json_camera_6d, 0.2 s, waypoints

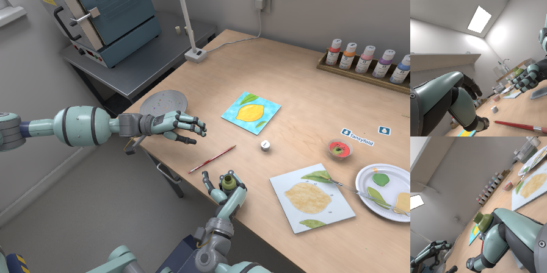R 39 89 602, -35 -68 64, 92 -39 10, 12, tips 15 8 124, 20 34 73, 6 34 72, -9 30 67. L -24 0 662, 88 37 30, -45 47 76, 48, tips 15 -15 124, 24 -78 125, 6 -78 125, -10 -40 66. Camera 1354, -18 -60 -78
{"right": {"position": [0.039, 0.089, 0.602], "rotation": [-0.180, -0.622, -0.762, 0.918, -0.385, 0.098], "gripper": 0.012, "thumb": [0.015, 0.008, 0.124], "index": [0.020, 0.034, 0.073], "middle": [0.006, 0.034, 0.072], "ring": [-0.009, 0.030, 0.067]}, "left": {"position": [-0.024, 0.000, 0.662], "rotation": [-0.137, 0.805, -0.578, -0.455, 0.467, 0.758], "gripper": 0.048, "thumb": [0.015, -0.015, 0.124], "index": [0.024, -0.078, 0.125], "middle": [0.006, -0.078, 0.125], "ring": [-0.010, -0.040, 0.066]}}

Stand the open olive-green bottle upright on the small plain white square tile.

{"right": {"position": [0.040, 0.092, 0.606], "rotation": [-0.180, -0.621, -0.763, 0.917, -0.386, 0.098], "gripper": 0.014, "thumb": [0.015, 0.007, 0.124], "index": [0.020, 0.037, 0.067], "middle": [0.007, 0.036, 0.068], "ring": [-0.009, 0.034, 0.061]}, "left": {"position": [-0.024, 0.000, 0.661], "rotation": [-0.137, 0.805, -0.578, -0.455, 0.467, 0.758], "gripper": 0.049, "thumb": [0.015, -0.015, 0.124], "index": [0.024, -0.078, 0.125], "middle": [0.006, -0.078, 0.125], "ring": [-0.010, -0.040, 0.066]}}
